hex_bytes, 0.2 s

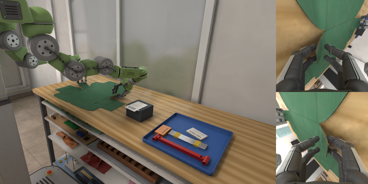R -147 476 1192, -72 68 13, 60 71 -37, 14, tips 18 -14 147, 18 17 146, -18 16 147, -18 -14 147. L -451 474 1402, 38 68 -63, 55 -71 -43, 12, tips 18 13 147, 18 -15 147, -18 -17 147, -18 14 147. Base. Camera 508, 1 36 93, 100 -3 0

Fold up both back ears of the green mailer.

80A81480A8027B37CFF348008288008007E380080081E7FA80082480180B7F080B8037B0832F9C8007D88008007FA7FC8008008008007DC800800800800
